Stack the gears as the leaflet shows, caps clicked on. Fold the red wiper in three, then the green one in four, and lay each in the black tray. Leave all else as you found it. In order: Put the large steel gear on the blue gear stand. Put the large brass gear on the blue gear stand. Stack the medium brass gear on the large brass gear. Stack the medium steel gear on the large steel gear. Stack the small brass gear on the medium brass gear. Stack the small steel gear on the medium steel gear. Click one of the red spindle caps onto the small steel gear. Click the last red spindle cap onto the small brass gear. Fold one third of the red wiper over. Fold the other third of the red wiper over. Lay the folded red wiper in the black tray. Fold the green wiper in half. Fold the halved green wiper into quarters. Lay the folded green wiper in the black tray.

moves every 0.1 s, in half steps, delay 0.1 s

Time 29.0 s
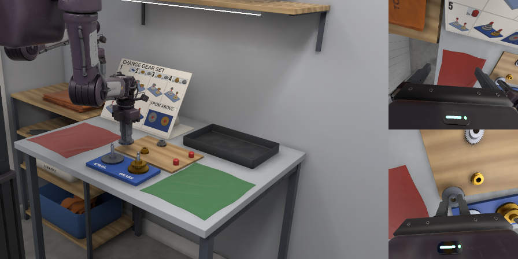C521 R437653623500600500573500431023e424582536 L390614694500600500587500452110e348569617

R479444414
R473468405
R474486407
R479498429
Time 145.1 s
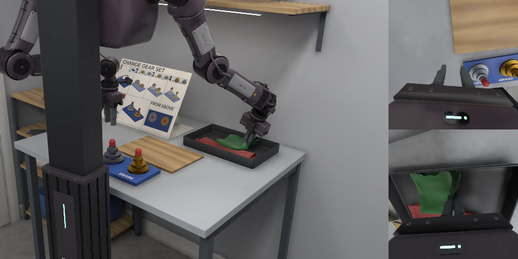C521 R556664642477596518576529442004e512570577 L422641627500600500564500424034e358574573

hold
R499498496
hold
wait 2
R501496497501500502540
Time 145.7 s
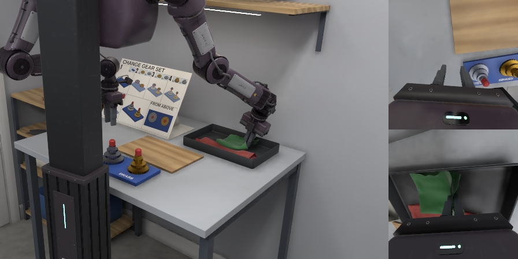C521 R556664642477596518576529442004e512570576 L422641627500600500564500423034e358574573

R504496494501500502540
R509498490500500500540
R510500486500500500540
R512498487502500499540
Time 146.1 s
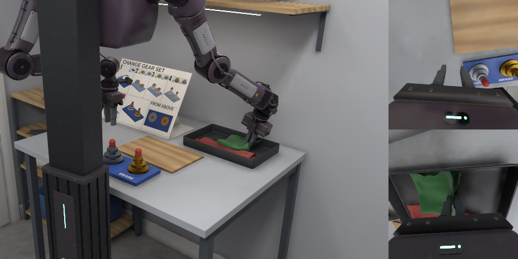C521 R559664641476596518575530441022e513569576 L422641627500600500564500424034e358574573

R511494488502500499528
R506484492500500500500
R501468496
R490446495499500498500
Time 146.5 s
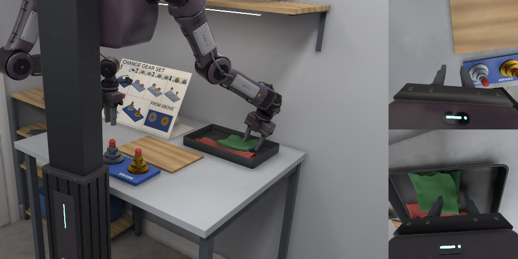C521 R560662639476595518576530442050e513570575 L422641627500600500564500423034e358574573

R477430489497498497500
R455438473495494491500
R434456462492490488500
R418470454491490486500
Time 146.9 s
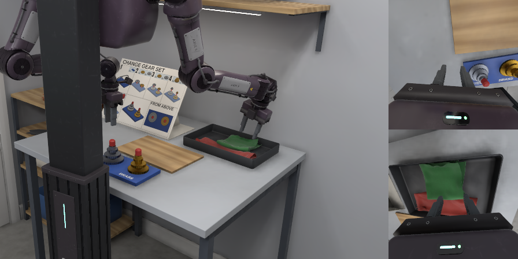C521 R554649635481597515579524443050e500576571 L422641627500600500564500424034e358574573

R418478454491488486500
R418482452489488487500
R418482452489488487500
R419484456491490486500
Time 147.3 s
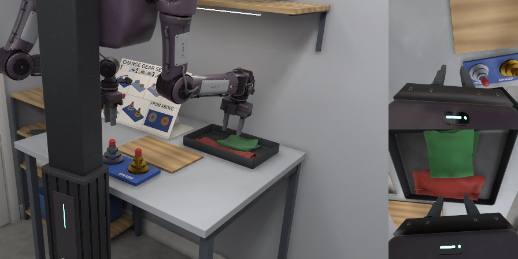C521 R536644625491599506585511449050e485581555 L422641627500600500564500423034e358574573

R427484460492490488500
R446488468493492492500
R467494480496496495500
R484498491
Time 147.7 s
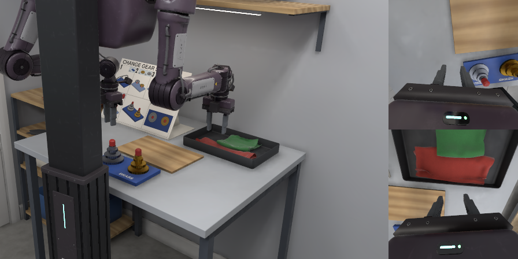C521 R522641618500600500589500454050e481582539 L422641627500600500564500424034e358574573

R495498498
hold
hold
R505494502510500492540
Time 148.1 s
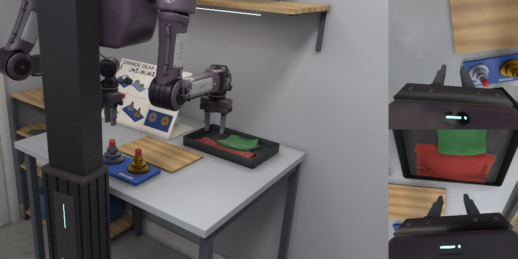C521 R521640617500600500589500454050e481582537 L422641627500600500564500424034e359574573

R510488509522500484500
R510484509525500481500
R510484509523500481500
R504492505515498488500
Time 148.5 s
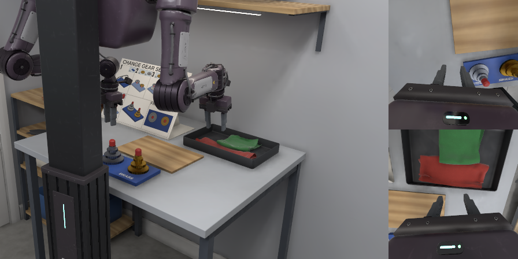C521 R524637620514598516588496453066e487580525 L422641627500600500564500423034e358574573

R501498502
hold
hold
hold
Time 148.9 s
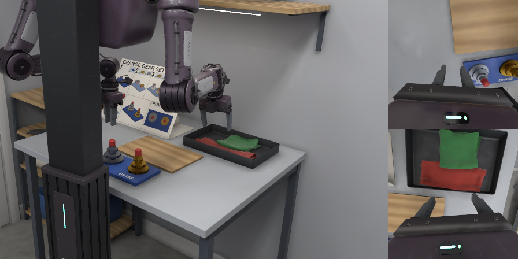C521 R524637620515597519589495454090e488579524 L422641627500600500564500424034e359574573

hold
hold
hold
hold
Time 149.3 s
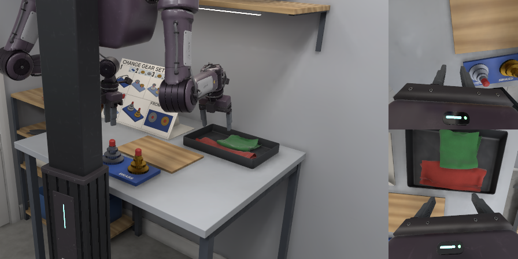C521 R524637620515597519589495454090e488579524 L422641627500600500564500424034e359574573

hold
hold
hold
hold
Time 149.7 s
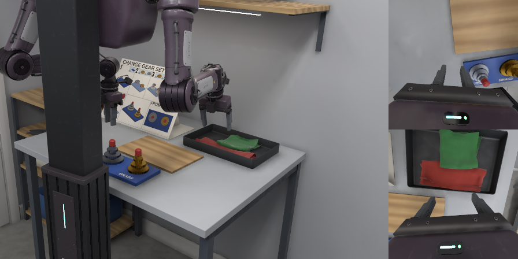C521 R524637620515597519589495454090e488579524 L422641627500600500564500423034e359574573

done
